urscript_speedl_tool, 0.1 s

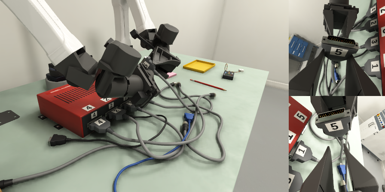R 21 202 550, 64 29 71, 57 -80 -19, 24. L 28 189 593, -8 23 -97, -49 84 24, 40. Camera 334, 2 44 90, 100 -5 0

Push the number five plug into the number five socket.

speedl(in_tool([0.019, -0.006, -0.131, 0.14, -0.12, -0.33]), a=5) # right
rq_move(172) # right
speedl(in_tool([-0.041, 0.022, -0.006, -0.41, -0.06, 0.44]), a=5) # left
rq_move(153) # left
